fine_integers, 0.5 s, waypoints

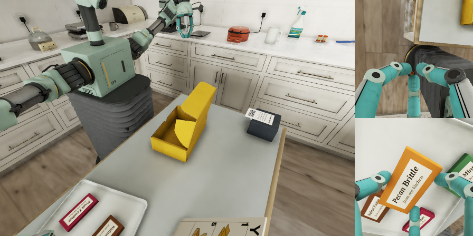R 445 -658 82, 0 0 -100, -100 8 0, 69, tips 0 -45 147, 35 22 146, -35 22 146. L 343 326 334, 18 -18 -97, 47 -85 25, 10, tips 0 13 146, 11 -7 146, -11 -7 146. Base. Camera 726 -570 555, -34 69 -64, 90 44 -1
44513,-65804,8204,-21346,23028,-31,6908,0,-4543,14669,3458,2170,14613,-3511,2186,14635,34336,32643,33397,28117,7455,1860,989,0,1297,14639,1072,-667,14641,-1144,-665,14624,0,0,0

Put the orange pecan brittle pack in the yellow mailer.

44232,-52611,11842,-17222,25988,-274,5269,0,-3597,14552,3346,1468,14566,-3393,1533,14585,34312,32672,33393,28097,7450,1868,992,0,1236,14607,1119,-651,14598,-1085,-645,14604,6,3,0
